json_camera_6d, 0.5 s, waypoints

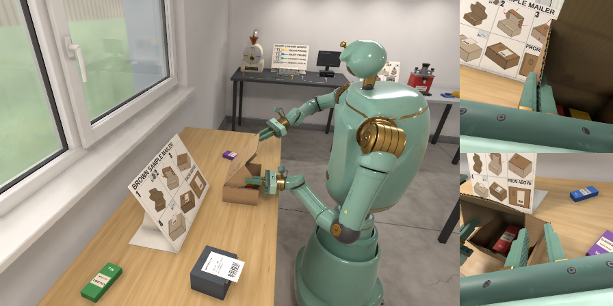R 146 -77 1351, -87 49 -10, -37 -50 78, 24. L 76 114 1180, -99 -9 7, 11 -51 85, 3. Base. Camera 785, 3 -88 -48
{"right": {"position": [0.146, -0.077, 1.351], "rotation": [-0.337, -0.715, -0.613, -0.369, -0.498, 0.785], "gripper": 0.024}, "left": {"position": [0.076, 0.114, 1.180], "rotation": [0.041, -0.855, -0.518, 0.105, -0.511, 0.853], "gripper": 0.003}, "base": [0.000, 0.000, 0.000]}

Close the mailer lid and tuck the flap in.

{"right": {"position": [0.120, -0.125, 1.312], "rotation": [-0.391, -0.489, -0.780, -0.629, -0.477, 0.614], "gripper": 0.029}, "left": {"position": [0.075, 0.116, 1.181], "rotation": [0.033, -0.855, -0.517, 0.103, -0.512, 0.853], "gripper": 0.006}, "base": [0.000, 0.000, 0.000]}
